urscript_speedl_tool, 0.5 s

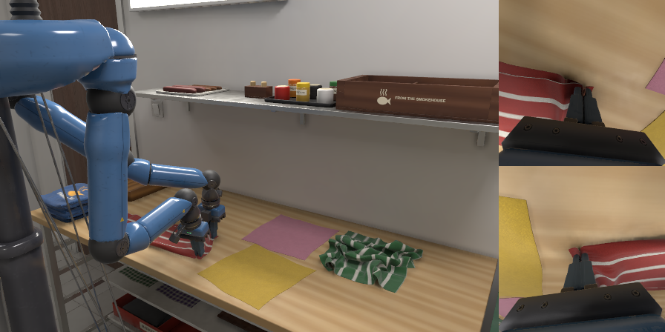R -186 705 1251, 12 96 24, -92 1 39, 3. L -154 708 1386, -2 100 7, 89 5 -45, 6. Base. Camera 724, -1 30 95, 100 2 0

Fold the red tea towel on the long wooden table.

speedl(in_tool([-0.026, 0.034, -0.080, 0.08, -0.12, -0.07]), a=5) # right
rq_move(251) # right
speedl(in_tool([0.001, 0.002, -0.072, -0.19, -0.07, -0.19]), a=5) # left
rq_move(243) # left
set_base([0.000, 0.000, 0.000])
